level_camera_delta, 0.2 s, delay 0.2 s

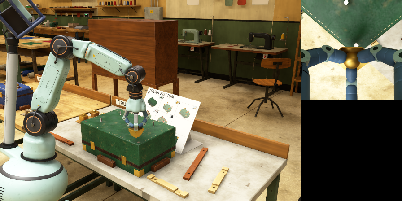R -73 541 1261, -2 100 1, 89 2 -45, 18, tips 0 -17 131, 15 9 131, -14 8 131. Base. Camera 774, 0 31 95, 100 1 0

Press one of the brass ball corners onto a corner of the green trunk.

R509514484500500499485t500513491i480489484m518490484 B500500500
